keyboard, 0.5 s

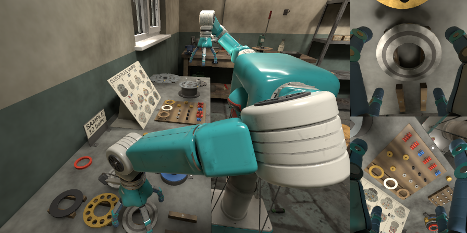R 163 214 992, 0 100 0, -12 0 -99, 126, tips 0 -72 123, 71 0 123, 0 71 123, -71 0 123. L -96 464 270, 1 100 0, -52 1 86, 118, tips 0 66 123, 65 0 123, 0 -66 123, -65 0 123. Camera 1366, 0 51 86, 100 -1 0

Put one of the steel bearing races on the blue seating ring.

L> a1 f16 w1 x1
